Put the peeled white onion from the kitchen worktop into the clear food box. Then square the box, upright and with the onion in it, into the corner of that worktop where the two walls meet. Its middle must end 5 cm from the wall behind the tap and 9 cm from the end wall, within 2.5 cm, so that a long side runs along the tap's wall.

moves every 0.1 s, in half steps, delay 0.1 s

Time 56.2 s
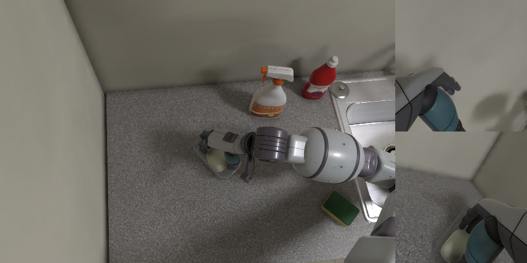C567 R526775344496600495420500561074t521510653i530604655m506605655e661749317 L491595155499600500598501481119t521514652i530370654m506370654e572595065

R500452500t500501500
R500462500
R500478500t500502500
hold
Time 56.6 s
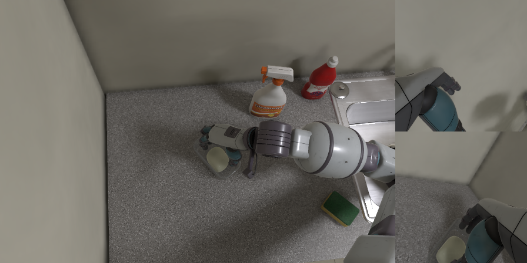C567 R526766344496600495420500561073t521511653i530604655m506604655e659747321 L490595155499600500598501481119t521514652i530370654m506370654e572595065

hold
hold
R502496492498508490500t500503500i500496500m500496500
R504492482496518480500t500506500i500493500m500493500
R502492480496524476500t500509500i500490500m500490500
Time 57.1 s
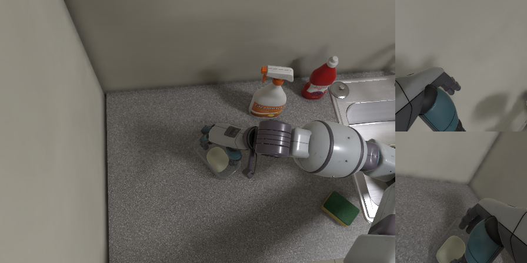C567 R526765343500600494423504564069t522513653i530602655m506602655e656744326 L491595155499600500598501481119t521514652i530370654m506370654e572595065

R502494480496524474500t500511500i500489500m500489500e452450566
R504496482496524472500t500510500i500489500m500489500
R504498482498526472500t500510500i500489500m500489500
R504500482498526474500t500510500i500490500m500490500
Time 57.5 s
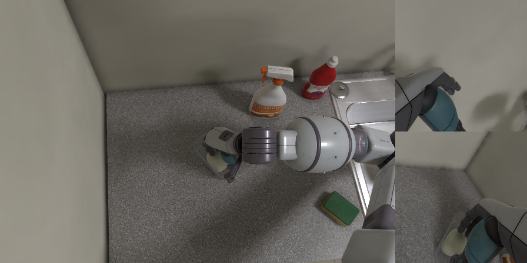C567 R528764338517598489438519576043t522525653i530588655m506588655e645734339 L490595155499600500598501481119t521514652i530370654m506370654e573595065

R504498482496524474500t500510500m500494500e442432560
R506500482496524472500t500510500i500495500m500494500e442414562
R508502478496524474500t500504500i500496500e442412554
R510504474498516484500t500500499i500499500m500499500e464434534
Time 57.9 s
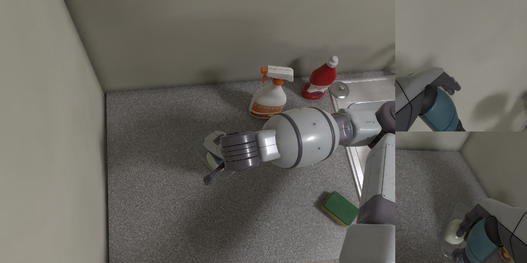C567 R530764334532593482458531586021t522537654i530579655m506579655e633718351 L490595155499600500598501481119t521514652i530370654m506370654e572595065

R512506472498506492500t500504499i500496499m500497499e488462516
R512518476t500501500i500499500m500499500e500488504
R506526484t500502500i500499500m500499500e502498500
R504530492t500506498i499496499m500498499
